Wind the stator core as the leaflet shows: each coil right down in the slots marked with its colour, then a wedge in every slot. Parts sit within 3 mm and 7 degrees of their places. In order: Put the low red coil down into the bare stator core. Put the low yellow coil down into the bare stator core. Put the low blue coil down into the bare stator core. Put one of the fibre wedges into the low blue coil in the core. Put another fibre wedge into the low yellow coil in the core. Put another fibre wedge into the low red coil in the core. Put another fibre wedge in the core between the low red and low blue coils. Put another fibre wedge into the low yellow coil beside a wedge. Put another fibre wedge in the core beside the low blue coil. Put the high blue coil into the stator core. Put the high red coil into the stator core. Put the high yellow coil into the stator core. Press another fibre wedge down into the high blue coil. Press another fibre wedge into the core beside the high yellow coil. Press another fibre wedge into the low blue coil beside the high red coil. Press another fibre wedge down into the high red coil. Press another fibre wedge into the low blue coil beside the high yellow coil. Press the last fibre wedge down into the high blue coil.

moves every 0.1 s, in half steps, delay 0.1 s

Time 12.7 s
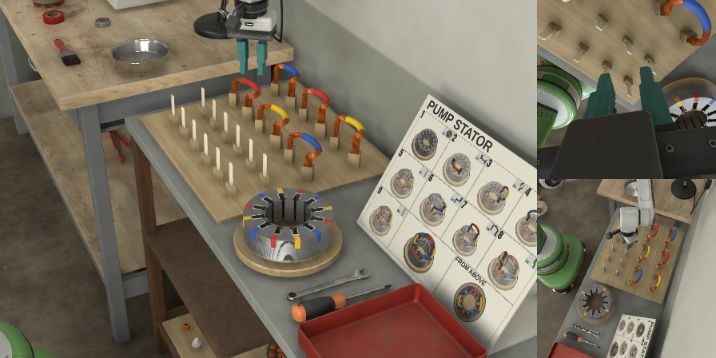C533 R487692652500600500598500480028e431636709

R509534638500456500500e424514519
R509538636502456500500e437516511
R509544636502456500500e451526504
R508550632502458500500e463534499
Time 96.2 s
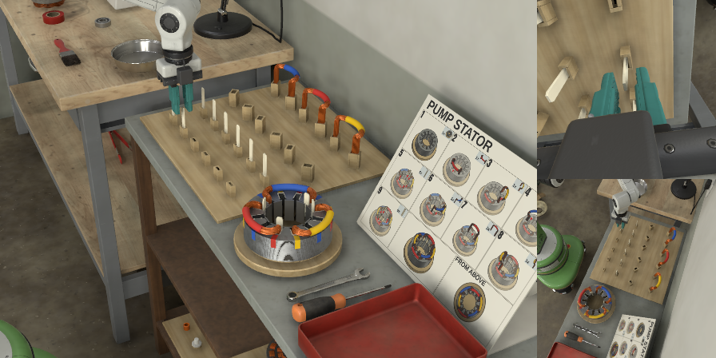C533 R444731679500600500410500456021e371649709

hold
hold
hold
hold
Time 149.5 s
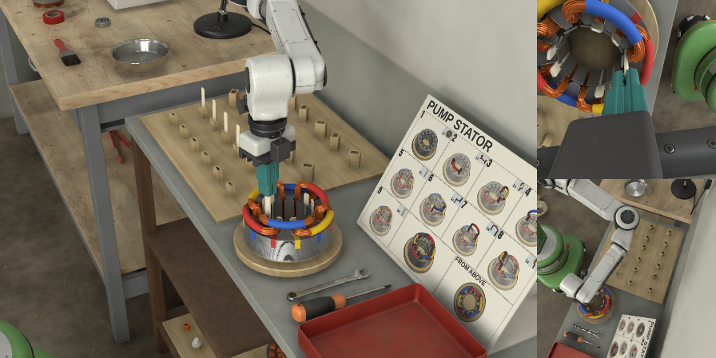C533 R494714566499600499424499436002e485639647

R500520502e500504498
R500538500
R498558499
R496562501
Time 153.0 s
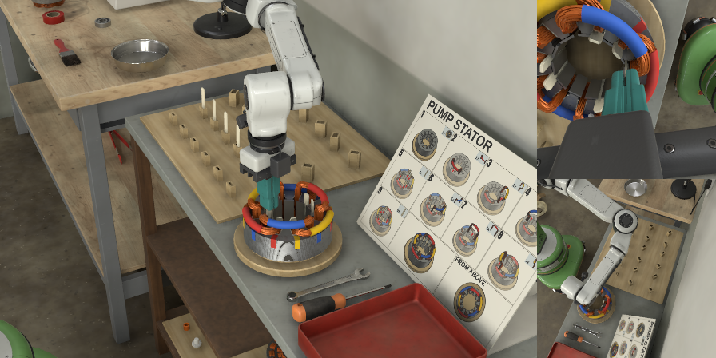C533 R495721566502600500424501435002e485642645

hold
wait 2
R500500500498500500500
R499500502495500497500
R499500502492500494500
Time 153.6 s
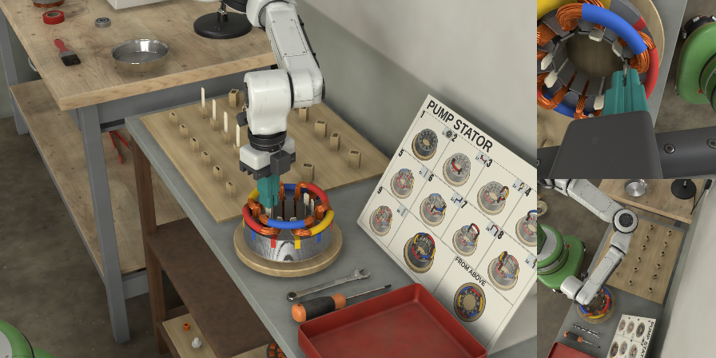C533 R494720566501600501424501435002e485642645

R500504500
R500510500
R500512500
R500512502
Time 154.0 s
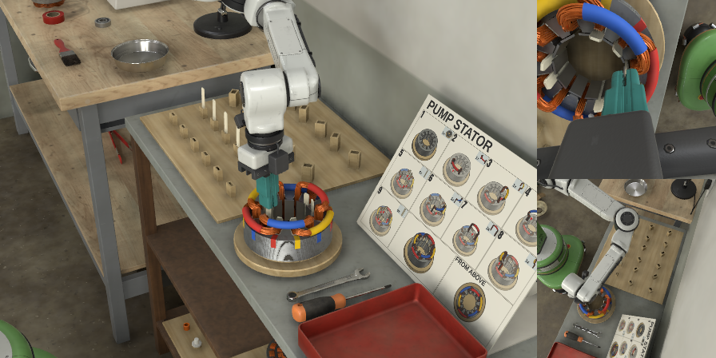C533 R494721566504600497424501436002e484643648

R500512502
R500512500
R500510500
hold
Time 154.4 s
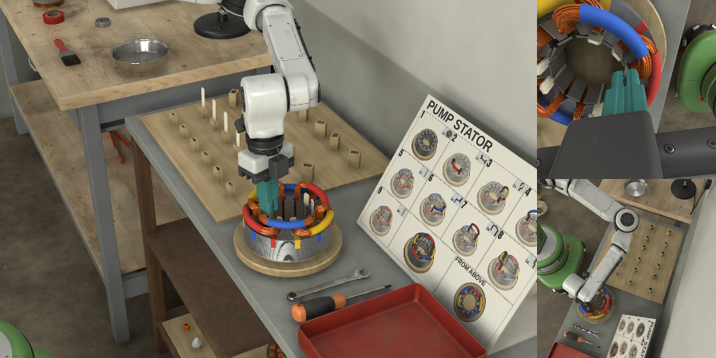C533 R494724566504600497424501435002e484645648

hold
R500500500500500500519
hold
hold
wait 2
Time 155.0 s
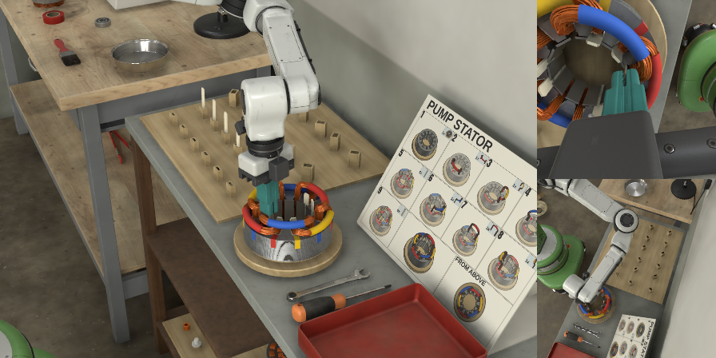C533 R494725566504600497424501435002e484645647

hold
hold
hold
hold
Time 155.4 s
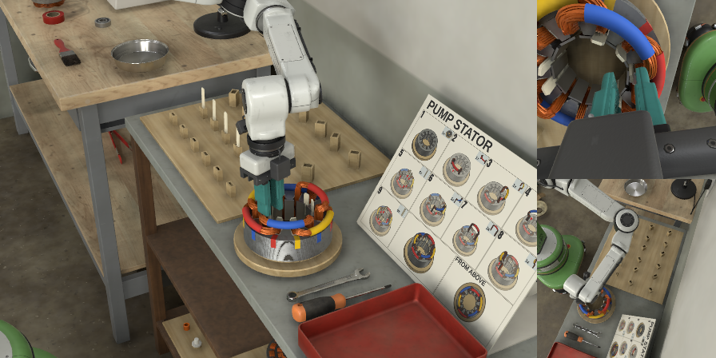C533 R495725567504600498424502435020e484645648

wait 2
R493498498
R492484502
R491470513
R492470549500502500500e490476550
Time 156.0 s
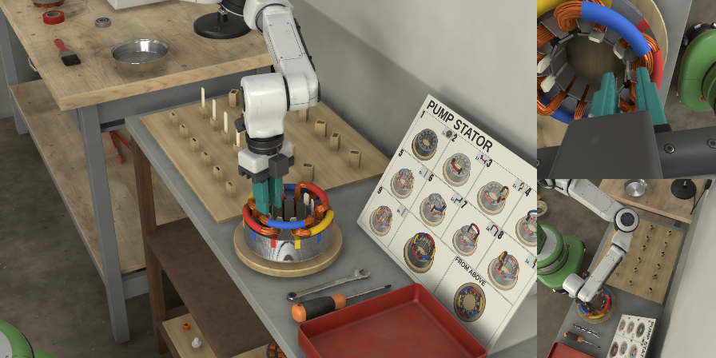C533 R494723567504600497424501435021e484644648

R490480587500504500500e475474584
R487492614500508502500e460476607
R484504628501512504500e446484614
R481510634503516503500e435482615
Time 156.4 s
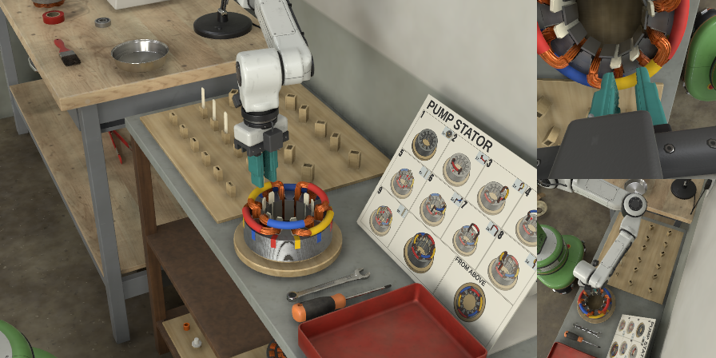C533 R492719586503600497421501439021e479639663

R482512636502516501500e428478608
R481510634502516501500e420478602
R481512634503514503500e418474592
R483510632503514503500e417472580
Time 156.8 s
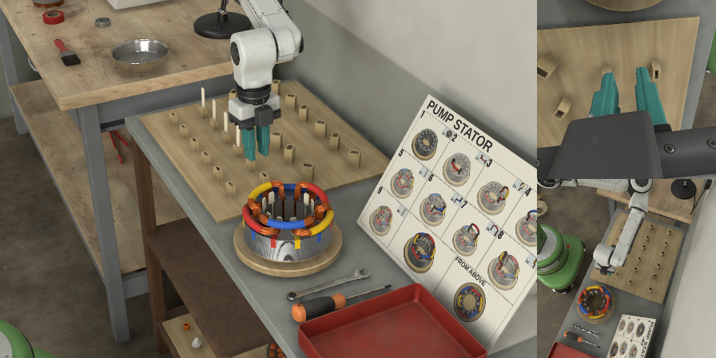C533 R488722615502600498414501448021e464635687

R484510621503514503500e420472569
R488508594502510501500
R491506564500506502500
R496502532500504500500
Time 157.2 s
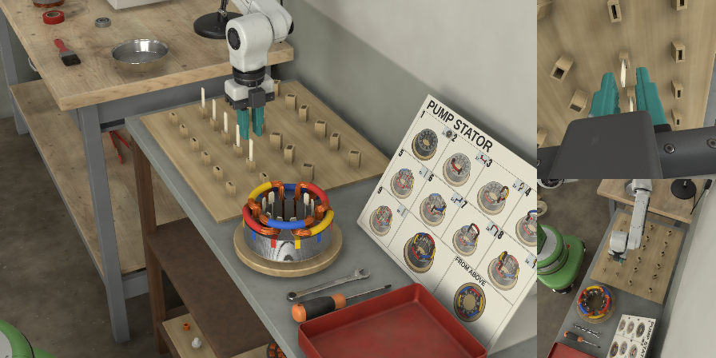C533 R485724637500600500410500456021e448630701

hold
hold
hold
R500512500
R500526500
